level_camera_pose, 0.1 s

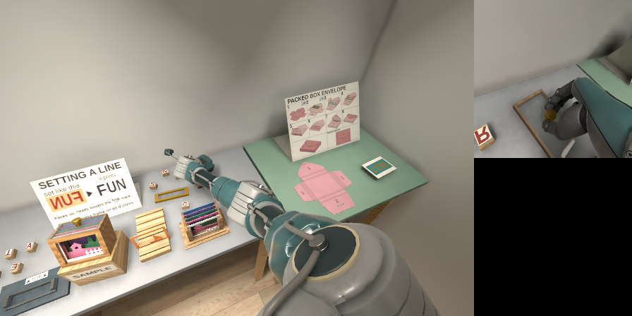R -164 740 636, -18 96 22, 56 -8 83, 17, tips 15 29 125, 24 59 126, 7 63 126, -9 40 66, -21 39 59. Base. Camera 775, 0 72 70, 100 0 0
R459685409482596522556492583017t500500500i500500500m500500500r500500500l500500500 B500500500

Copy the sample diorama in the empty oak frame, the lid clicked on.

R459682409482596522556492583000t501518494i499494497m499494497r500500497l501500497
